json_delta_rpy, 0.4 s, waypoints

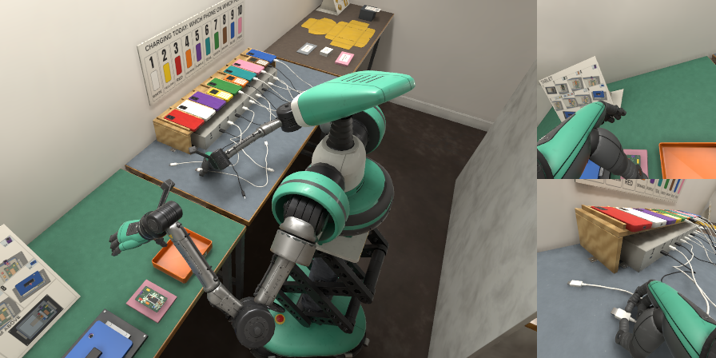R 584 -47 2, 38 19 -90, 44 -90 0, 4, tips 19 32 107, 18 58 110, 6 45 63, -10 42 56, -22 42 52. L 436 428 203, 7 -16 -98, -91 -42 0, 96, tips 15 12 123, 21 -106 124, 4 -106 125, -13 -107 122, -28 -104 102. Base. Camera -66 763 1014, 27 -64 -72, -89 -45 6

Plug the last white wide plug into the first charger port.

{"right": {"position": {"x": 0.4, "y": -1.0, "z": -2.9}, "rotation": {"roll": 0.0, "pitch": -0.1, "yaw": 0.0}, "grip": 0.00, "thumb": {"thumb_x": 0.7, "thumb_y": 17.2, "thumb_z": -10.6}, "index": {"index_x": 4.0, "index_y": -18.1, "index_z": -12.6}, "middle": {"middle_x": 0.0, "middle_y": 0.0, "middle_z": -0.1}, "ring": {"ring_x": 0.3, "ring_y": -0.2, "ring_z": -0.1}, "little": {"little_x": 0.6, "little_y": -0.4, "little_z": 0.3}}, "left": {"position": {"x": 0.0, "y": 0.0, "z": -0.1}}}
